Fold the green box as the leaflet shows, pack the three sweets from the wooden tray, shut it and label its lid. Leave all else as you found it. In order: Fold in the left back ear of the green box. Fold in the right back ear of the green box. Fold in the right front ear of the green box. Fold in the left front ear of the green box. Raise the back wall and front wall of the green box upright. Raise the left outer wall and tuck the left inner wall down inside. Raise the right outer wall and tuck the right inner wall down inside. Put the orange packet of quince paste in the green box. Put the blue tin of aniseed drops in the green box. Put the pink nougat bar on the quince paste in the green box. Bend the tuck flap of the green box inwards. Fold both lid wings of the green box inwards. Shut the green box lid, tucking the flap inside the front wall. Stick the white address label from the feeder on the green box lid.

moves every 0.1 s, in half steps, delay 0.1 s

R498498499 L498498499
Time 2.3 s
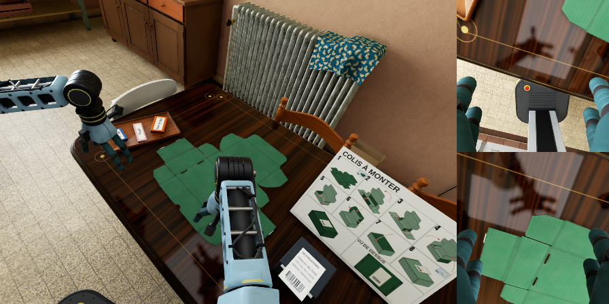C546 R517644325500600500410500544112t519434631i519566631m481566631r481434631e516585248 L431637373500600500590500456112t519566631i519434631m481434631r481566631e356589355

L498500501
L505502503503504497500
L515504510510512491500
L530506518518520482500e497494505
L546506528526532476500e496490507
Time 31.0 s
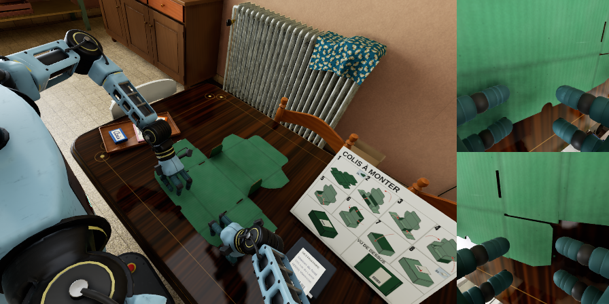C546 R519674328464584541556554437039t519472612i519528612m481528612r481472612e537588240 L485673367536584459556446438039t519528612i519472612m481472612r481527612e408585421

R494520502 L499522498
R491514505 L499516498
R488508510 L499512498m500499501
R487506514 Lm500498502
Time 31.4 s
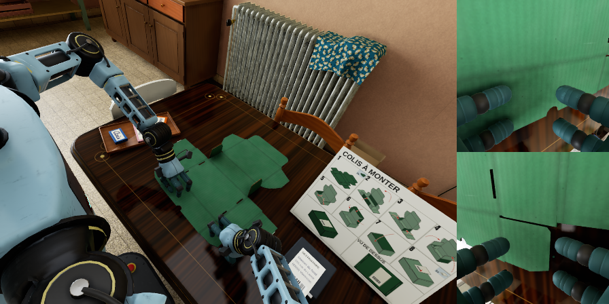C546 R519676329464584540556554437038t519472612i519527611m481527611r481472612e537589242 L484675367536584460556446437037t519528612i519474610m481474610r481527612e409587420

R486504515i500502501 Li500497503m500497503
R489496512i500502502m500502502 Li500496503m500496503
R492484509i500503502m500503502 Li500495504m500495504
R490466509 Li500494504m500494504
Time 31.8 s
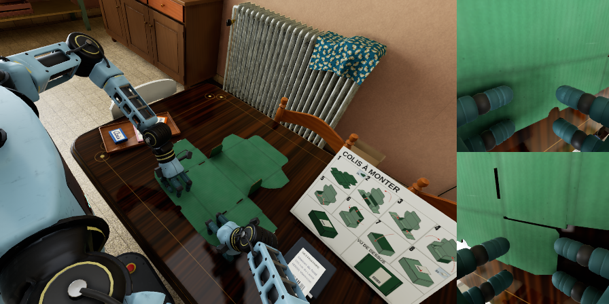C546 R517676330464584540556554437038t519472612i519526611m481526611r481472612e538589244 L484676367536584460556446437036t519528612i519475610m481475610r481527612e409587420

R486448515
R479438521 Li500493504m500493504
R472438531 Li500493505m500493505
R462446540m500499499 Li500493505m500493505
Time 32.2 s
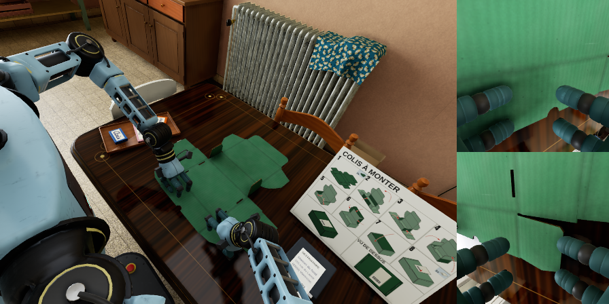C546 R516670331464584540556554437041t519472612i519529613m481529613r481472612e537587242 L485676367536585461557447437037t519528612i519474610m481474610r481527612e409586420

R456454548i500499499 Li500493505
R449468555
R447482560m500501501 Li500493504m500493504
R445496560e516502562
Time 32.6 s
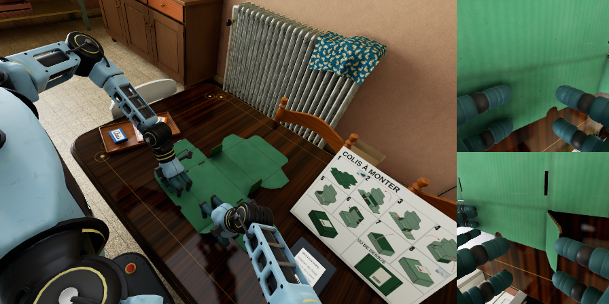C546 R511661337465585540556553437037t519472612i519526610m481526610r481472612e539585246 L485675367536585461556447437038t519528612i519473612m481473611r481527612e410586420

R446512558i500504504m500504504e514506569
R453530551i500506505m500506505 Li500492504m500492504
R459548545i500509505m500508505 Lm500492505
R467564537i500511506m500511506 Li500491504m500491505
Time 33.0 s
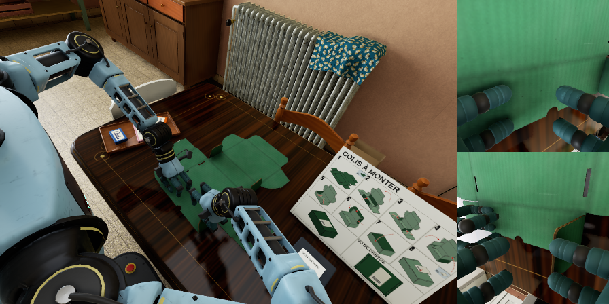C546 R503660346465585540557553437033t519472612i519521609m481521609r481472612e541586256 L484675367536585461556447437038t519528612i519474612m481474611r481527612e410586420

R474568531i500509504 L499508496
R481562520i500503501m500503501 L499490498
R486554510m500499499 L493474504i500490504
R493536504i500501499m500498498 L468472532m500491503
